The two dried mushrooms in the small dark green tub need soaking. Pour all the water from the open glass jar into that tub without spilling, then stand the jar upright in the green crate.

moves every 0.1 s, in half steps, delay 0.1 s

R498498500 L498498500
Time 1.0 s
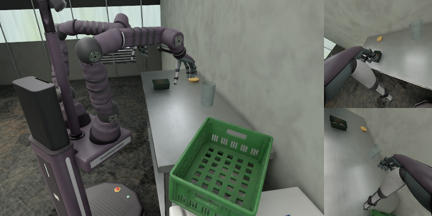C527 R522594515500600500559500581114t515476637i521609641m504609641r487610636l472611618e429540447 L457582591500600500441500419114t515524637i521391641m504391641r487390636l472389618e347537565

R504504509504502501500 L493498503
R518514522507508503500 L487498506
R537526540513514509500 L473500515
R554538555518520512500 L456500526
R568550568524526515500 L442500538
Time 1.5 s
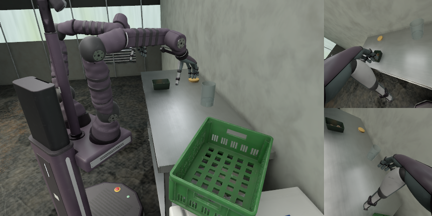C527 R526596519497600505563498578114t515476637i521609641m504609641r487610636l472611618e432539449 L455582593500600500441500419114t515524637i521391641m504391641r487390636l472389618e345537565

R575556576528528516500 L428498543
R578558580529530516500 L421498548
R580558581530530514500 L417498549
R580558581530532514500 L417498551
R580560581531532516500 L415498549
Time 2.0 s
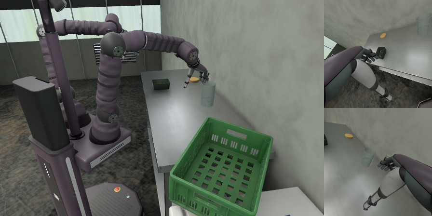C527 R541608537488596525578493563114t515476637i521609641m504609641r487610636l472611618e449538460 L440582602500600500441500419114t515524637i521391641m504391641r487390636l472389618e334536559

R580560581531532516500 L415498551
R580560583531530516500 L415498549
R580560583530530514500 L417498549
R580562583530532514500 L417498549
R578562582529532516500 L417498551
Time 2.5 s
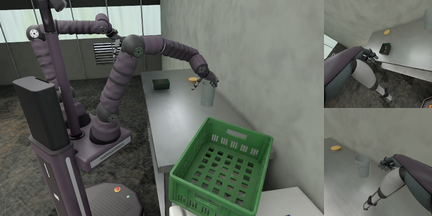C527 R558620555485587548590493543114t515476637i521609641m504609641r487610636l472611618e467542475 L423582612500600500441500419114t515524637i521391641m504391641r487390636l472389618e324537551

R578562582529532516500 L417498551
R574560582529530516500 L420500545
R570558579530530514500 L426498543
R558550570526526513500 L441498533
R544542557520522510500 L457498524
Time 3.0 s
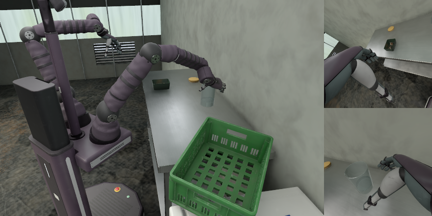C527 R574633573487573567598498521114t515476637i521609641m504609641r487610636l472611618e483553488 L407582622500600500441500419114t515524637i521391641m504391641r487390636l472389618e318538545

R527528540515514507500 L473498513
L484498507
hold
hold
L496500499
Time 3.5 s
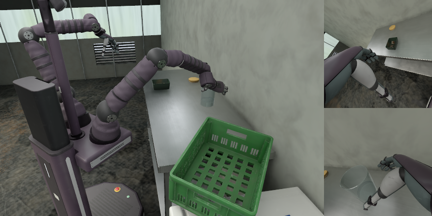C527 R579637580490567574599500513114t515476637i521609641m504609641r487610636l472611618e490560493 L403582625500600500441500419114t515524637i521391641m504391641r487390636l472389618e317539544

hold
hold
hold
R496496499 L496498497
R496494499 L494498497
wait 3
R498500500
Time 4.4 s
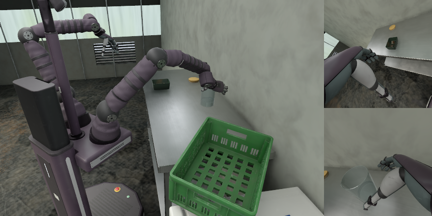C527 R578637580490567574599500513114t515476637i521609641m504609641r487610636l472611618e489560493 L403582625500600500441500419114t515524637i521391641m504391641r487390636l472389618e316539544

R494510511
R491524527
R487538544
R487544557
R486542560
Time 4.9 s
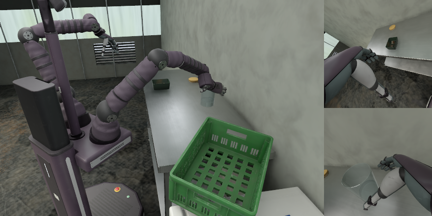C527 R577641585490567574599500513114t515476637i521609641m504609641r487610636l472611618e491562495 L402582625500600500441500419114t515524637i521391641m504391641r487390636l472389618e316539544

R487534558
R490526551
R492518543
R493514535
R492508531
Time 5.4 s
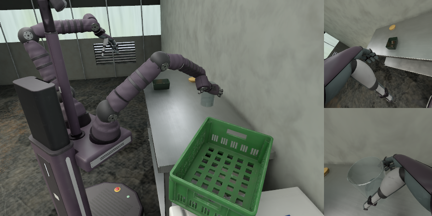C527 R575648596490567574599500513114t515476637i521609641m504609641r487610636l472611618e493566503 L403582625500600500441500419114t515524637i521391641m504391641r487390636l472389618e316539544

R494506519
hold
hold
Rt500504502i500495500m500495500r500495500l500496502
hold
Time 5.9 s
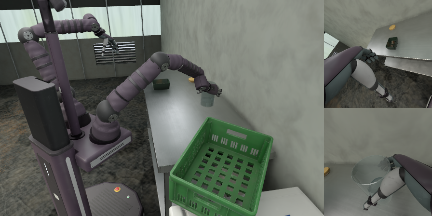C527 R575649600490567574599500513114t515476637i521609641m504609641r487610636l472611618e492568507 L402582625500600500441500419114t515524637i521391641m504391641r487390636l472389618e316539544

Ri500495500m500495500r500495500
Rt500507501i500495500m500495500r500495500l500493501
Rt500507501i500495500m500495500r500495500
Rt500506500i500495500m500495500r500495500l500495500
Rt500505500i500499500m500495500r500495500l500496499
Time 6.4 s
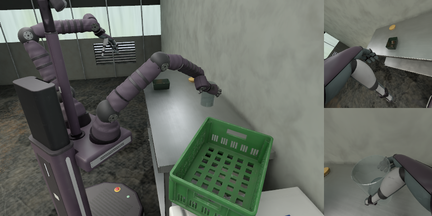C527 R575649600490567574599500513101t515485640i521601641m504601640r488601636l472601621e492568507 L402582625500600500441500419114t515524637i521391641m504391641r487390636l472389618e316539544

Rt500505500i500501500m500501500r500495500l500496500
Rt500505500m500501500r500495500l500495500
Rt500511502i500493501m500496500r500498500l500499500
Rt500524502i500485501m500491500r500496500
Rt501536501i499480500m500489500r500495500
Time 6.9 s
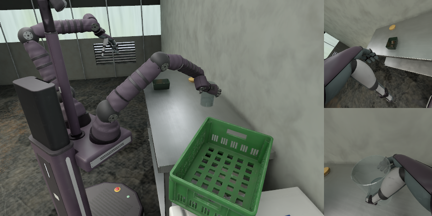C527 R575649600490567574599500513094t515490640i521599641m504599640r487597636l472595621e492568506 L402582625500600500441500419114t515524637i521391641m504391641r487390636l472389618e316539544

Ri499482500
Rr501494500
Ri499482500
hold
hold
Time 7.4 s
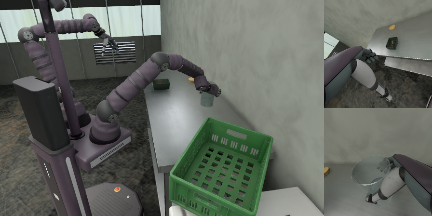C527 R575649600490567574599500513092t516492640i521598641m504599641r487597636l472596621e492568507 L402582625500600500441500419114t515524637i521391641m504391641r487390636l472389618e316539544

R496482499
R489466502
R469446512
R445432522501500496500
R415430536502498490500
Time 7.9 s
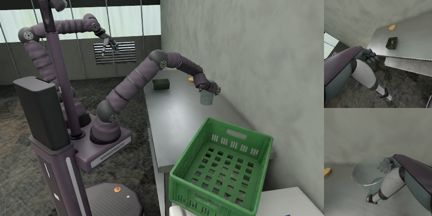C527 R573646600490567574599500513092t514492640i521598641m503599641r487598636l472596621e490565507 L403582625500600500441500419114t515524637i521391641m504391641r487390636l472389618e316539544

R397438547505496483500
R385452559505494473500
R381464568505496466500
R379472578501500462500
R381476587497504461500
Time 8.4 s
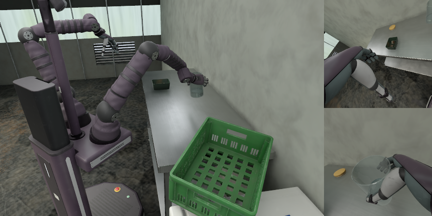C527 R551635612499566575598484515092t514492640i521598641m503599641r487597636l472596621e479555507 L403582625500600500441500419114t515524637i521391641m504391641r487390636l472389618e316539544

R386482594491508464500e437490573
R391488597487510465500
R398492602480512468500
R401494609476510469500
R410496615472508468500
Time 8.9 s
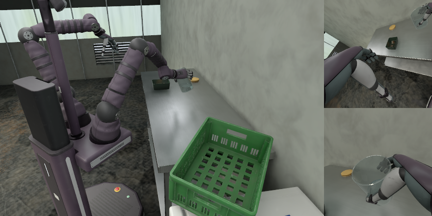C527 R530633632521569569591461512092t515492640i521598641m503599641r487597636l472596621e466553521 L402582625500600500441500419114t515524637i521391641m504391641r487390636l472389618e316539544

R416498618470502468500
R426502616467494469500
R437502614465488469500
R448504612467482471500
R456506610469478473500 L501498496
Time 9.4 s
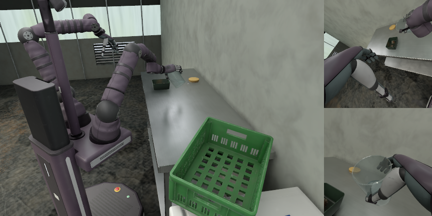C527 R515634656536577553580445524092t516492640i521598641m503598641r487597636l472596621e455562540 L402582625500600500441500419114t515524637i521391641m504391641r487390636l472389618e316539544

R467508606476478479500
R477510595481482484500
R485512575490486490500
R494510554
R499504528t498534500m501490499
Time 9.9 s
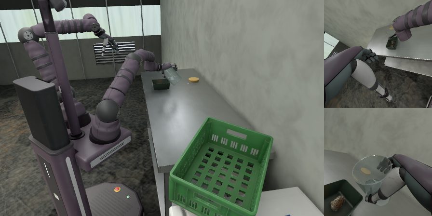C527 R508638676539580545569442542092t518492640i521598641m503598641r487596636l472596621e454578553 L402582625500600500441500419114t515524637i521391641m504391641r487390636l472389618e316539544

hold
hold
R500494498500500498500
Rt496534500m501490499
hold
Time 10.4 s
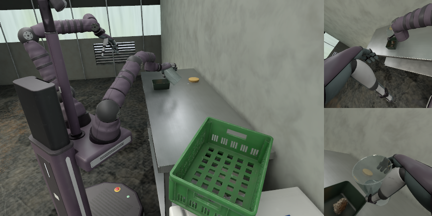C527 R509639679540580546569441543091t517492640i521598641m504598641r487596636l472596621e454583556 L402582625500600500441500419114t515524637i521391641m504391641r487390636l472389618e316539544

hold
R499496496498500491500
R498500498496500487500
R498502498493502482500
R500504498490502478500
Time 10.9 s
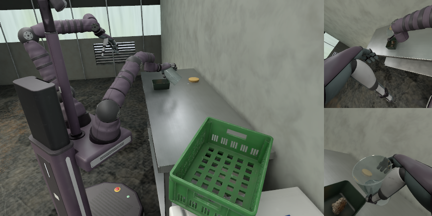C527 R509639679543579545566439544091t516492640i521598641m504598641r487596636l472596621e453583556 L402582625500600500441500419114t515524637i521391641m504391641r487390636l472389618e316539544

R502502498489504475500
R502500498489504475500
R500500498490502478500
R502498498492502478500
R500498498492502480500
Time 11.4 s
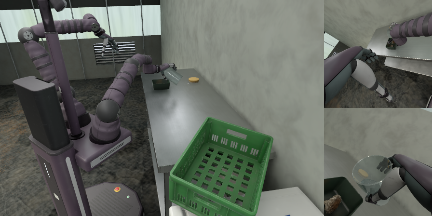C527 R510641679554575538558434547091t516492640i521598641m504598641r487596636l472596621e449587559 L402582625500600500441500419114t515524637i521391641m504391641r487390636l472389618e316539544

R498498500493502482500
R496498499495502485500
R496498497494500487500
R496496497496500489500t496534500m501490499r500494501
R496496497496500489500
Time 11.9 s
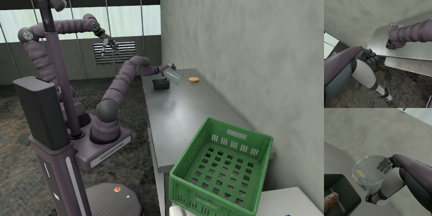C527 R510641680564569534550429550091t516492640i521598641m504598641r487596636l472596621e446591562 L402582625500600500441500419114t515524637i521391641m504391641r487390636l472389618e316539544

R496498497496500489500
R496498497496500489500
R496496497496500489500r501495500
R496496497496500489500
R496496497498500489500
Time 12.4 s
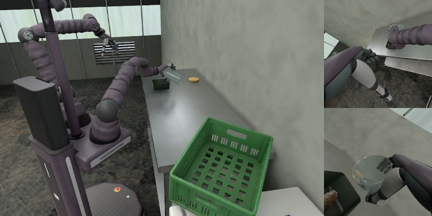C527 R510641680568566532545427552091t516492640i521598641m504598641r487596636l472596621e444592563 L402582625500600500441500419114t515524637i521391641m504391641r487390636l472389618e316539544

R496498497498500491500
R496498497498500491500
R496496497496500491500
R496496497496500489500
R496496497496500489500
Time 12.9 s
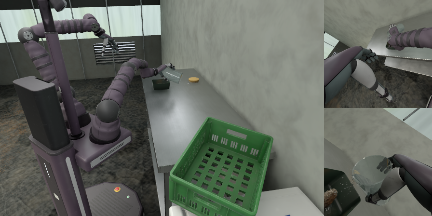C527 R509642680572562531541426553091t516492640i521598641m504598641r487596636l472596621e443594563 L402582625500600500441500419114t515524637i521391641m504391641r487390636l472389618e316539544

R494496497496500489500
R494496499496500489500t495534500
R494496499496500489500
R494496499498500489500
R496496497498500491500
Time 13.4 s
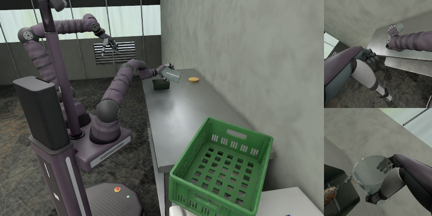C527 R509642680576558529536425555091t516492640i521598641m504598641r488596636l472596621e441596564 L402582625500600500441500419114t515524637i521391641m504391641r487390636l472389618e316539544

R496496497498500491500
R496496497496500491500
R496496497496500489500
R494496497496500489500
R494498497498500489500
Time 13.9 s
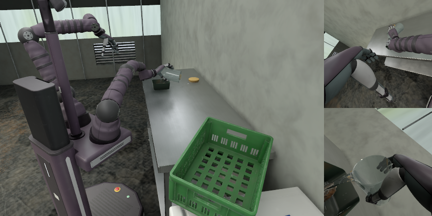C527 R508642680579554528532424557091t516492640i521598641m504598641r488596636l472596621e440597565 L402582625500600500441500419114t515524637i521391641m504391641r487390636l472389618e316539544

R494498499498500491500
R496496499498500491500
R496494499496500489500
R494496497496500489500
R494496499496500489500
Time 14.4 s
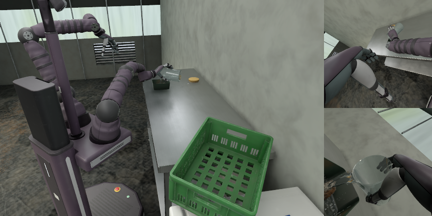C527 R508642681582550527527423558091t515492640i521598641m504598641r488597636l472596621e438599566 L402582625500600500441500419114t515524637i521391641m504391641r487390636l472389618e316539544

R494496499496500489500
R494494499496500489500
R494494499496500489500
R492494498496500487500
R492496498494500487500
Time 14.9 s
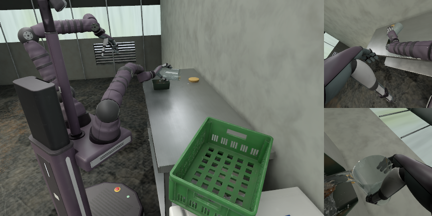C527 R506641681586544526521423561091t515492640i521598641m504598641r488597636l472596621e437601567 L402582625500600500441500419114t515524637i521391641m504391641r487390636l472389618e316539544

R492496498495500485500
R492492498493500482500
R490490500494500480500
R487490502494500480500
R487492502494500480500
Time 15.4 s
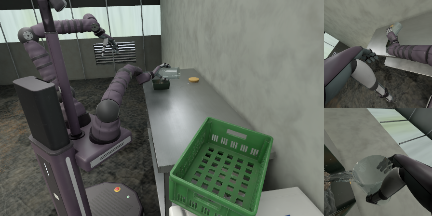C527 R505640681591534524512424564091t515492640i521598641m504599641r488597636l472596621e434604567 L402582625500600500441500419114t515524637i521391641m504391641r487390636l472389618e316539544

R487490502494500480500
R490492500494500480500t497533500
R490492500493500482500
hold
hold
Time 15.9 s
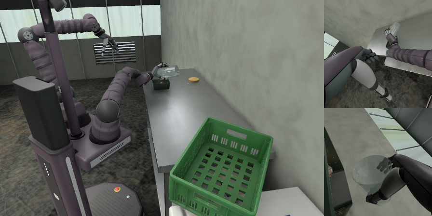C527 R503639682594524523503426567092t515492640i521598641m504599641r488597636l472596621e432608568 L402582625500600500441500419114t515524637i521391641m504391641r487390636l472389618e316539544

hold
hold
hold
hold
R503498494
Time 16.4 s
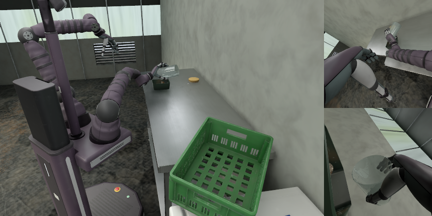C527 R502638682595522523501427568092t515492640i521598641m504599641r488597636l472596621e432609568 L402582625500600500441500419114t515524637i521391641m504391641r487390636l472389618e316539544

R503498493t498533500
hold
hold
hold
hold
